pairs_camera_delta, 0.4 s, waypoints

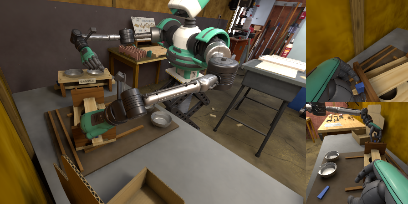R -280 -183 820, 53 67 52, 24 46 -85, 19, tips 15 23 125, 15 71 126, 7 43 74, -10 40 66, -22 39 60. L -199 85 516, -25 42 87, 94 -11 32, 15, tips 15 -26 124, 15 -69 125, 7 -43 72, -10 -41 64, -22 -40 58. Base. Camera 502, 11 -84 -53

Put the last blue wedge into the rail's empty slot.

R: position x=+0 y=+0 z=+0 grip=-1 thumb thumb_x=+1 thumb_y=+0 thumb_z=+0 index index_x=+0 index_y=+0 index_z=+0 middle middle_x=+0 middle_y=+0 middle_z=+0 ring ring_x=+0 ring_y=+1 ring_z=-1 little little_x=+0 little_y=+1 little_z=-1 | L: position x=+6 y=-31 z=-5 grip=+6 thumb thumb_x=+0 thumb_y=+4 thumb_z=+0 index index_x=+0 index_y=-4 index_z=+0 middle middle_x=+0 middle_y=+0 middle_z=+1 ring ring_x=+0 ring_y=+1 ring_z=+2 little little_x=+1 little_y=+0 little_z=+1 | base forward=+0 left=+0 turn_left=+0.0
